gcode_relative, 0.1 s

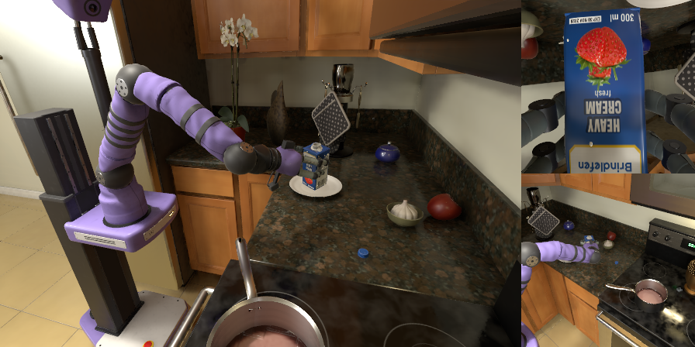R 720 64 197, 61 74 -29, -74 66 11, 49, tips 18 -33 146, 18 32 147, -18 33 146, -18 -32 146. Camera 776 -655 499, -26 87 -43, 96 27 -3

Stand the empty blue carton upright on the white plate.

G91 G1 X-1.1 Y27.6 Z-4.2 A-2.0 B-0.4 C1.8 S34.4
